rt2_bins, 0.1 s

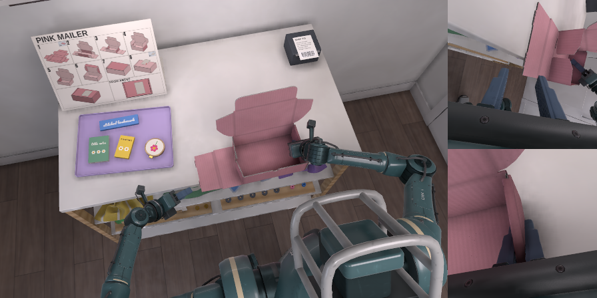R 522 -122 830, 58 1 -81, 1 -100 0, 9. L 415 316 841, 42 -71 -56, 1 -61 79, 40. Base. Camera 24 242 2032, 40 -7 -91, -22 -98 -2

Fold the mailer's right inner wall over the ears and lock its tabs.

0 128 128 128 128 128 128 241 128 128 124 128 128 128 163 128 128 128
